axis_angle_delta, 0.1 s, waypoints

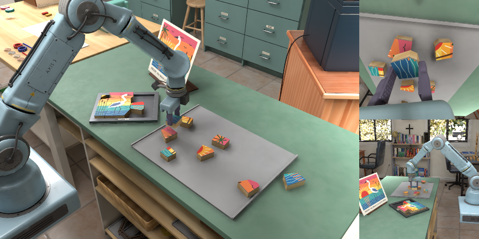R 586 -119 85, 0 0 -100, 96 29 0, 42. Base. Camera -91 -781 754, 58 56 -59, 69 -73 -1

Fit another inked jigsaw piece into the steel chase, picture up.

position: 1.0 13.5 -0.2; rotation: 0.00 0.00 1.00 25.9; gripper: 3.2
base: 0.0 0.0 0.0
